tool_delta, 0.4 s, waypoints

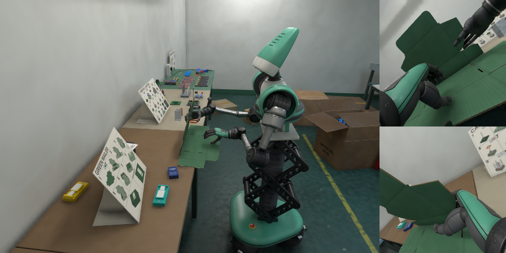R 16 701 1657, -23 22 -95, -97 -8 22, 56, tips 15 11 125, 21 82 125, 4 82 126, -13 79 122, -28 85 109. L 125 789 1528, -70 70 10, 70 71 -11, 48, tips 15 -15 124, 22 -78 125, 4 -79 125, -13 -78 122, -28 -81 109. Base. Camera 824, 0 41 91, 100 0 0

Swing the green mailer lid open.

R506542502500505530499t500500500i500500500m500500500r501504500l500500500 L471491493494512513499t500500500i500500500m500500500r500501500l500500500 B500500500
